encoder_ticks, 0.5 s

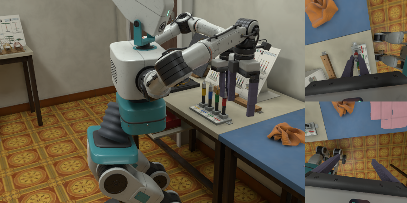R joints 13 118 12 111 126 -102 25, 306 -405 243, 0 0 -100, 0 -100 0, 128. L joints 116 4 -101 84 -64 85 -4, 425 -41 132, 1 0 -100, -98 -18 -1, 18. Torso joints 194. Base. Camera -241 -1393 718, 22 90 -39, 97 -24 -2
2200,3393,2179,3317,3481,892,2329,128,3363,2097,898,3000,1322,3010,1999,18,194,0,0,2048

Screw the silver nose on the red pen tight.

2201,3393,2179,3317,3480,892,2330,128,3305,2106,969,2999,1257,3064,1318,0,194,0,0,2048
